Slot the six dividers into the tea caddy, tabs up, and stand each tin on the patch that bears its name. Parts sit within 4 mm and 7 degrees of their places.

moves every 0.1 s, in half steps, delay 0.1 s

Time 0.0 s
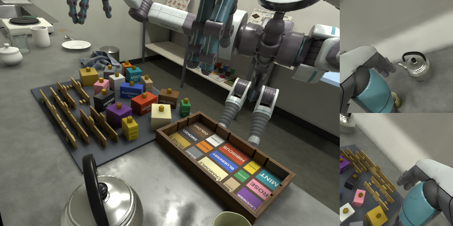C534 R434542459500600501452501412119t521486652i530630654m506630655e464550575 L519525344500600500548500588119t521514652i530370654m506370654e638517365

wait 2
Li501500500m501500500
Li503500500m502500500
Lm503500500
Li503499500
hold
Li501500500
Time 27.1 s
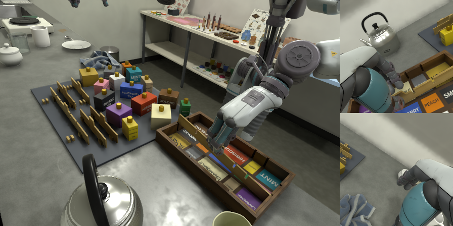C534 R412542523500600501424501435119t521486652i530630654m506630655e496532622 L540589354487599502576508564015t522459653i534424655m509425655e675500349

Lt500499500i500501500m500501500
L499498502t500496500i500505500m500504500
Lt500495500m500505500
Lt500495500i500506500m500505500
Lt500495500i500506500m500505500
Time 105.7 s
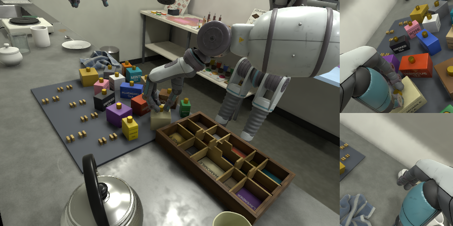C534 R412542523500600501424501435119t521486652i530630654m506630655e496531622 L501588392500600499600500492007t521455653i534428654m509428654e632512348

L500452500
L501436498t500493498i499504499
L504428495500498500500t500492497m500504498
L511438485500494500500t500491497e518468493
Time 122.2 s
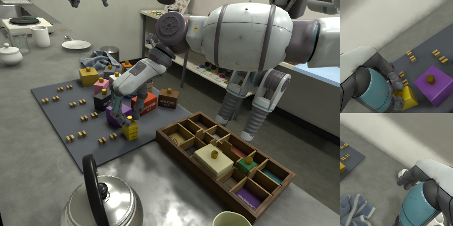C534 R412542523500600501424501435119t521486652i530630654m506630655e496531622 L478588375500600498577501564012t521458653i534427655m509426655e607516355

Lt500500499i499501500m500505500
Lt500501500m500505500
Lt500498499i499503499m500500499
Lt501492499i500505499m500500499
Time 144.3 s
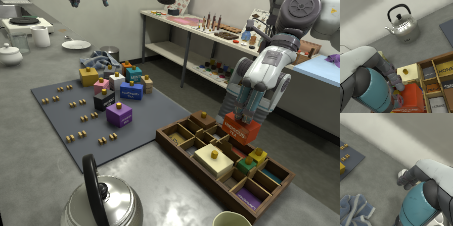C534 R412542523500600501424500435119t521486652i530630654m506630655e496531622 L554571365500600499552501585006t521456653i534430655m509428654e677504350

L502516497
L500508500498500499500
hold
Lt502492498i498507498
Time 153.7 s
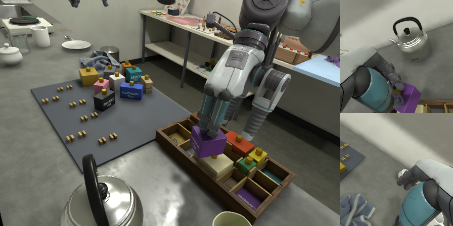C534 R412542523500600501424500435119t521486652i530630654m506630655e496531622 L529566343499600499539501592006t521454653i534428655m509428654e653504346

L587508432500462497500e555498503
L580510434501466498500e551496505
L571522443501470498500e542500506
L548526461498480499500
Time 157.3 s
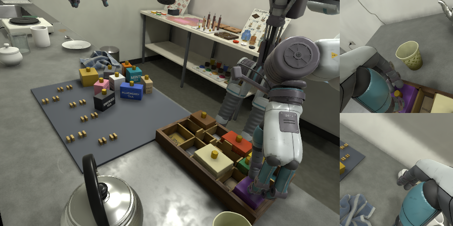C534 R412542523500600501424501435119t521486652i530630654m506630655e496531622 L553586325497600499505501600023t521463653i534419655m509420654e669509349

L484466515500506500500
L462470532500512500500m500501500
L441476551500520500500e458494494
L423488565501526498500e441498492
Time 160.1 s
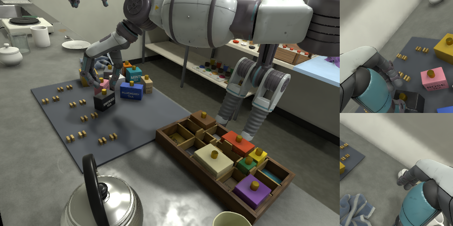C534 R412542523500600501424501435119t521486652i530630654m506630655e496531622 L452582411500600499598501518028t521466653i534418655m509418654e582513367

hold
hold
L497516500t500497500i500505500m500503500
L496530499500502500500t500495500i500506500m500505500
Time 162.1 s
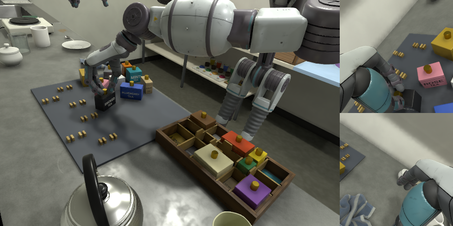C534 R412542523500600501424501435119t521486652i530630654m506630655e496531622 L451587411499600499599501517007t521459653i534432654m509431654e582516368

L503434500e501460488
L507430498500498500500e507460488
L520438490500492500500e516468485
L536452484500482500500e525474479
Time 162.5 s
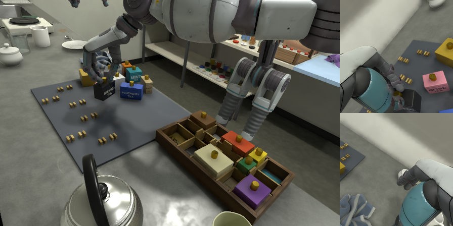C534 R412542523500600501424501435119t521486652i530630654m506630655e496531622 L452575411499600499598501517007t521459653i533431654m508431654e583509366

L558468475500472500500t501494498e540484472
L575478468500466500500t501493498i499504499m500503499e551492468
L581486463500464500500t501492498e555494468
L580498464501464498500i499505498e552498473
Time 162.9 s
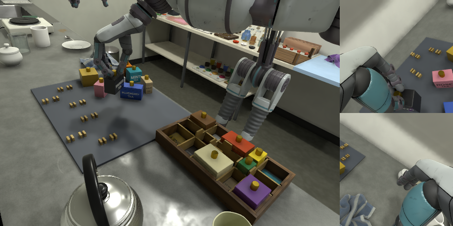C534 R412542523500600501424500435119t521486652i530630654m506630655e496531622 L463567406498600499594502535007t521459653i533431655m508431654e591506361

L579502466500462497500t501491498i499506498m500504498
L575502468500462497500
L572502469500462497500
L572502469500462497500e538500485
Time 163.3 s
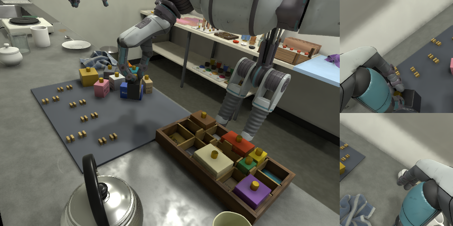C534 R412542523500600501424500435119t521486652i530630654m506630655e496531622 L480567399498600499581502558007t521459653i533432655m509432654e602506355

L574500467500462497500e538498485
L575502468500462497500e538500485
L575504468500462497500e538504485
L576502467500462497500e539504487
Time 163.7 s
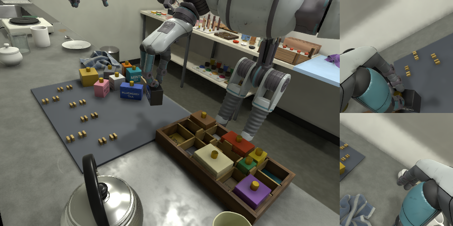C534 R412542523500600501424501435119t521486652i530630654m506630655e496531622 L495567393499600499562501578007t521459653i533432655m509432654e611507352

L579502466500462497500e544504487
L583508464500462497500e545506489
L580516464500464497500e547510490
L570524469500470497500e543514492
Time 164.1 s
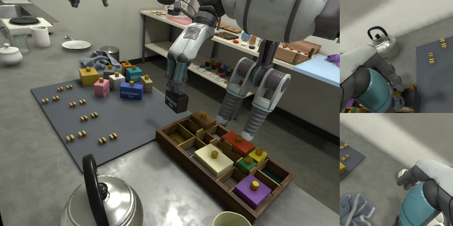C534 R412542523500600501424500435119t521486652i530630654m506630655e496531622 L512567386499600499539501592007t521459653i533432655m509432654e621508350

L547526480500480497500e530512497
L525526489500490497500e516510499
L508520496t500492498m500503499
L503516500t500494499i499504499
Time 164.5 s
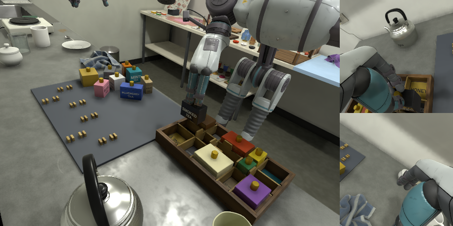C534 R412542523500600501424500435119t521486652i530630654m506630655e496531622 L523572381500600499524501597007t521459653i533432655m509432654e628510349

L500508500
Lm500503499
Lt501493498
hold
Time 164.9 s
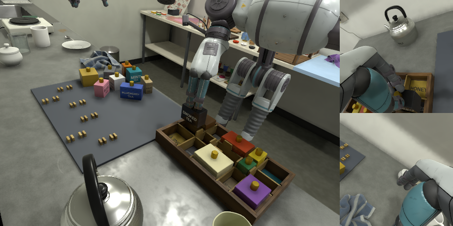C534 R412542523500600501424501435119t521486652i530630654m506630655e496531622 L523574381501600498524501597007t521459654i533432655m509431654e628511349

hold
L501502496503500502500
L503506492504502505500
L505516494
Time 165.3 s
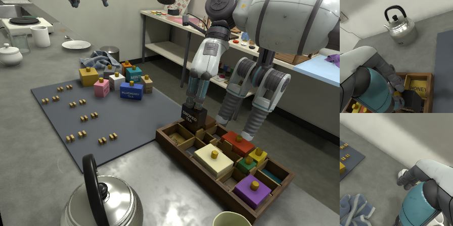C534 R412542523500600501424501435119t521486652i530630654m506630655e496531622 L523574381500600499524501597007t521459653i533432655m509431654e629511349

L501524498
L499530502
L497532500
L500538500e499512502
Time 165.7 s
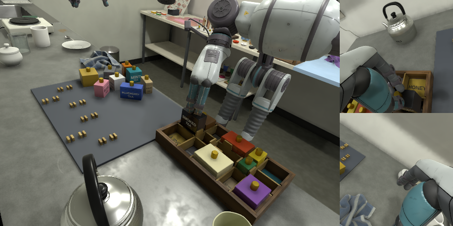C534 R412542523500600501424501435119t521486652i530630654m506630655e496531622 L524579380498600500525500597007t521459653i533432655m509431654e631514349

L500538500
L500532500
L500524500
hold
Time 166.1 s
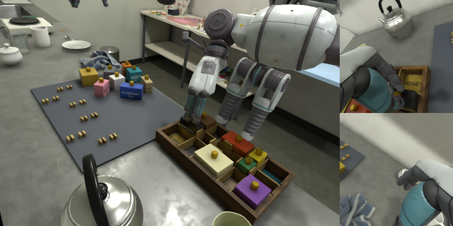C534 R412542523500600501424501435119t521486652i530630654m506630655e496531622 L524586380499600500525500597007t521459653i533432655m509431654e630517349

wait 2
L500502500
hold
Lt501497499i500502499m500501499
Lt500499500i500500501m500501500
Lt500501500i500499500m500499500
Lm500499500
Lt500501500i500498499m500498500
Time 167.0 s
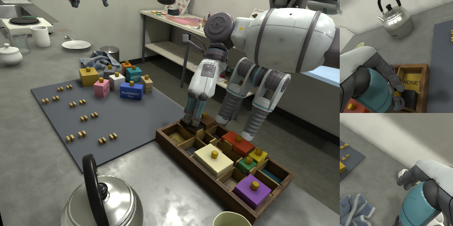C534 R412542523500600501424501435119t521486652i530630654m506630655e496531622 L524588380498600500525500597008t521460653i534432656m509431655e630518350

Lt500502500m500498500
L500500500t500506500i500494500m500494500
L500496500t500510500i500488500m500488500
L500486500t501510500
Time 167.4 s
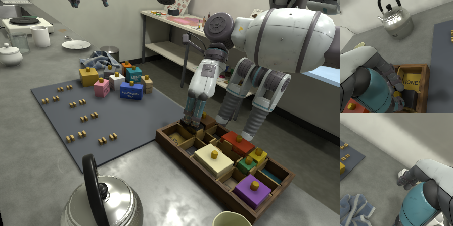C534 R412542523500600501424501435119t521486652i530630654m506630655e496531622 L524588380498600500525500597013t521462653i534429655m509428654e630518350

L500472500t501504500
L495464504500502500500t500499500m500498500
L489462512500504500500t500496500e487478498
L473466527500508500500
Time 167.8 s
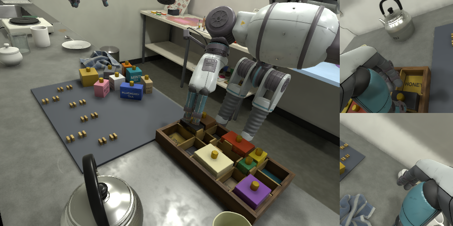C534 R412542523500600501424501435119t521486652i530630654m506630655e496531622 L523583380498600500525500597031t521469653i534418655m509418654e630516349

L453472547501514498500
L436482564500522497500e427496516
L423490575498526499500e417496522
L418498582498528499500e414500526
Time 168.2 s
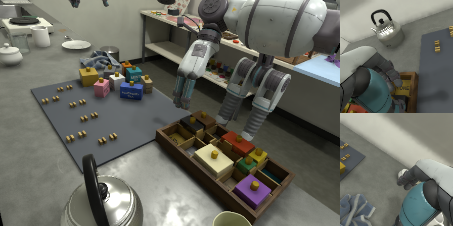C534 R412542523500600501424501435119t521486652i530630654m506630655e496531622 L515577389499600500535500594028t521466653i534418655m509418654e620514351

L418500582500530500500e416502530
L420500583499532502500e420502531
L421498581499530502500e422500535
L420500583499530502500e423500538
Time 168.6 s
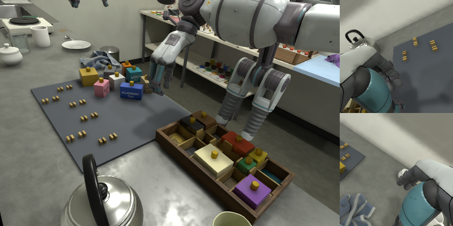C534 R412542523500600501424501435119t521486652i530630654m506630655e496531622 L497577406500600499554501584028t521466653i534418655m509418654e602514357

L418500582499530502500e425500542
L423506578500528500500e429504543
L428514571502524501500e437506543
L446520554500518503500
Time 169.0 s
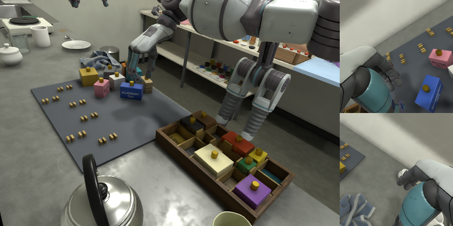C534 R412542523500600501424501436119t521486652i530630654m506630655e496531622 L480577423500600498571501571028t521466653i534418655m509418654e585513366

L470520530500510503500
L490518510
L498516503502502501500
L500510500
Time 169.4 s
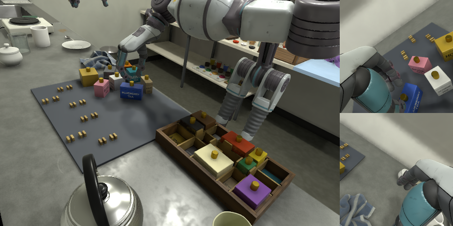C534 R412542523500600501424501435119t521486652i530630654m506630655e496531622 L472581431500600498576501565028t521466653i534418655m509418654e578516371

hold
L498502499
hold
hold
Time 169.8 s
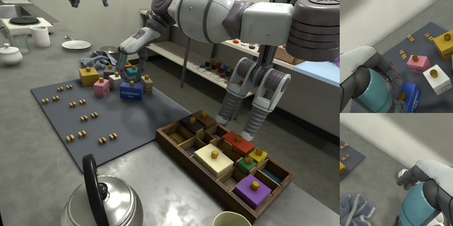C534 R412542523500600501424501435119t521486652i530630654m506630655e496531622 L472582431500600499577501564028t521466653i534418655m509418654e579516371

L500514500t500497500i500503500m500503500
L500528500t500495500i500505500m500505500
L500530500i500505500
L498520499t500496500i500505500m500505500
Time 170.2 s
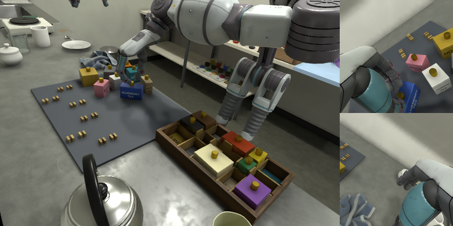C534 R412542523500600501424501435119t521486652i530630654m506630655e496531622 L472585431500600499577501564023t522464653i534420655m509420654e579518371

Lt500496500i500505500m500505500
Lt500496500i500505500m500505500
Lt500496500i500505500m500505500
Lt500496500i500505500m500505500
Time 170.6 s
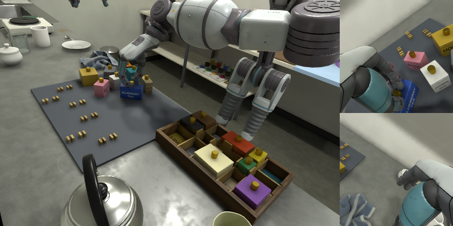C534 R412542523500600501424501435119t521486652i530630654m506630655e496531622 L472588431500600499577501564012t522459653i534426655m509426654e579520372

Lt499500500i500506500m500505500
Lt500497499i500502499m500501499
Lt500493497i499502498m499502498
Lt501488496i499502498m499502497
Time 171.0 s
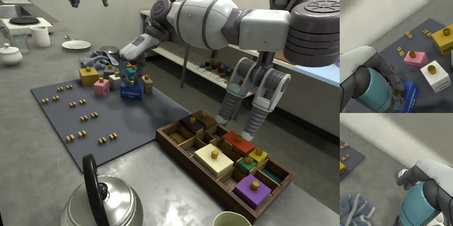C534 R412542523500600501424501435119t521486652i530630654m506630655e496531622 L472588430499600499577501564009t521459654i534431655m509430655e579520372

Lt501490497
Li499504499m500504499
L500496500m500504499
L500488500e497486498
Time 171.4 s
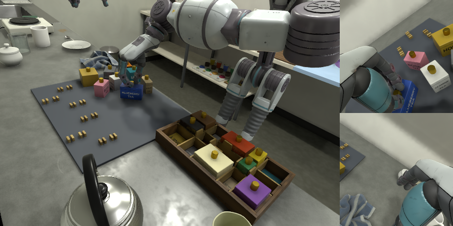C534 R412542523500600501424501435119t521486652i530630654m506630655e496531622 L472588430499600499577501564007t522456653i534429654m509429654e579520372

L500468500e496476495
L500448500e498470493
L504434498e501466491
L509428491500502500500e508462486
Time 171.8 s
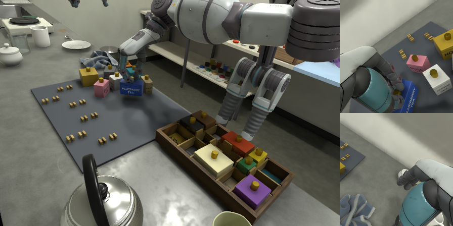C534 R412542523500600501424501435119t521486652i530630654m506630655e496531622 L472582430499600499577501564007t522456653i534429655m509429654e578516371

L523438479500506500500e526464474
L535452462500510500500e548470461
L556470440500516500500e580476444
L574482423500522500500e607480435
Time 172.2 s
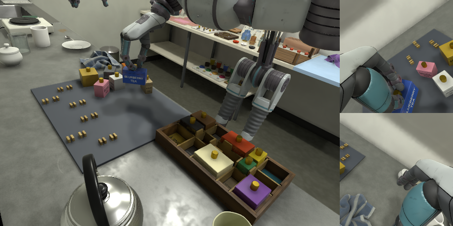C534 R412542523500600501424501435119t521486652i530630654m506630655e496531622 L476569426499600498579502561007t522456653i534429655m509429654e584509365

L582492414501524498500e624484435
L582496414501524498500e630486444
L580500414501526498500e636486453
L580502414500526500500e637484461
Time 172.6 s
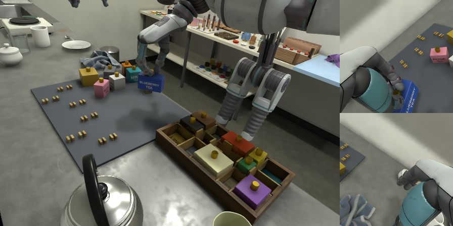C534 R412542523500600500424500435119t521486652i530630654m506630655e496532622 L492567410499600498588502547007t522456653i534429655m509429654e609505353

L581502416500526500500e637484469
L581500416501526498500e635484477
L580498414501528498500e631480487
L578498413501528498500e628478494
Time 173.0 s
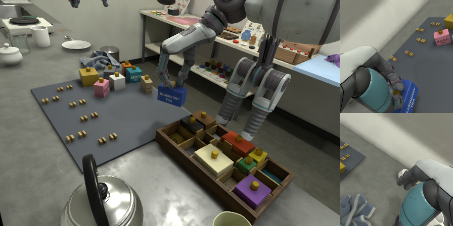C534 R412542523500600500424500435119t521486652i530630654m506630655e496532622 L510567392499600498596502529007t522456653i534429655m509429654e637502346

L580502414501526498500e620480501
L580500414502524501500e614482506
L580500414500524500500e608484512
L580504414501524498500e595488515
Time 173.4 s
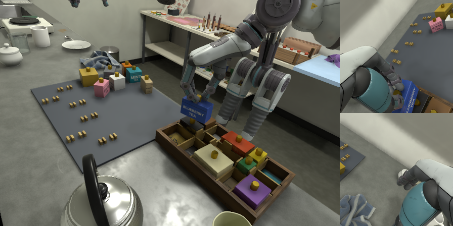C534 R412542523500600500424500435119t521486652i530630654m506630655e496531622 L527567375498600499599502510007t522456653i534429655m509429654e663497347

L573508420501522498500e581490517
L567522428501518498500
L545526451500512500500
L523524475500506500500
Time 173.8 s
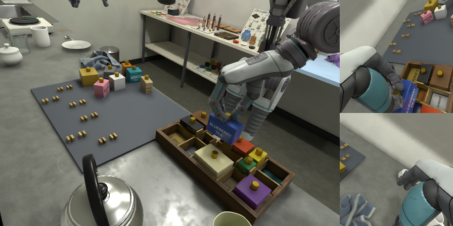C534 R412542523500600501424500435119t521486652i530630654m506630655e496531622 L543569358498600499600502494007t522456653i534429655m509429654e681496350

L509522491
L501516496
hold
hold
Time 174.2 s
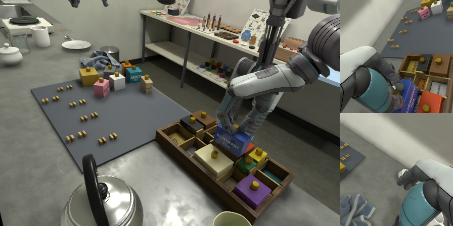C534 R412542523500600501424501435119t521486652i530630654m506630655e496531622 L546574355498600500600502492007t522456653i534429655m509429654e684497351

L502500501
Lt500493498i499505498
hold
hold
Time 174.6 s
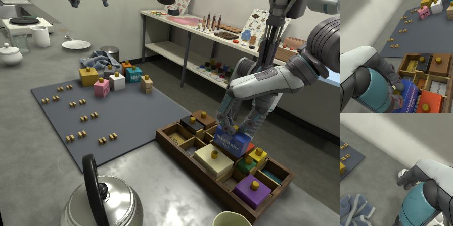C534 R412542523500600501424501435119t521486652i530630654m506630655e496531622 L546574355498600500600502492007t522456653i534429655m509429654e684497351

L497502500500502500500
L496506502502504501500
L498514503
L500524503
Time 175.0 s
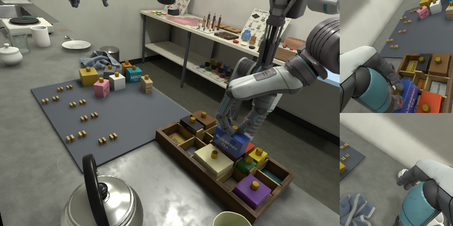C534 R412542523500600501424501435119t521486652i530630654m506630655e496531622 L546575355498600500599502490007t521457653i534430654m509429654e683498351

L500530500
L500532500
L500536500
L500538500
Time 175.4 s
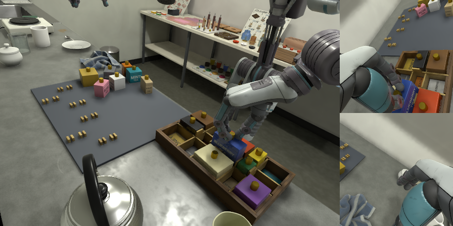C534 R412542523500600501424501435119t521486652i530630654m506630655e496531622 L546580355498600500599502490007t521457653i534430654m509429654e682500351

L500532500e492504497
L500524500
L500514500
hold
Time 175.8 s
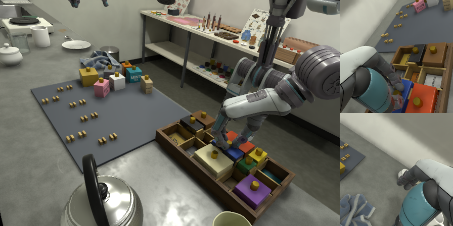C534 R412542523500600501424501435119t521486652i530630654m506630655e496531622 L546588355498600500599502490007t521457653i534430654m509429654e681501350

hold
hold
Lt500494499i499503499m500503499
Lt500498500i500501500m500501500
Lt500501500i500499500m500499500
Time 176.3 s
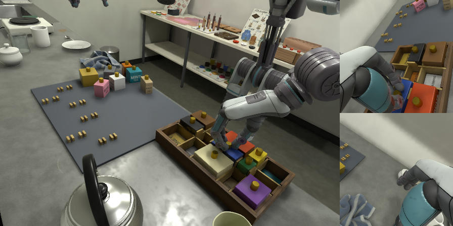C534 R412542523500600501424501435119t521486652i530630654m506630655e496531622 L546588355498600500599502490007t521457653i533429654m509429654e681501350

hold
Lt500501500i500499500m500499500
Lt500501500i500499500m500499500
L500496500t500503500i500497500m500497500
L500490500t500508500i500491500m500491500
L499478502t500508500i500489500m500489500
L498468503t500505500i500493500m500493500
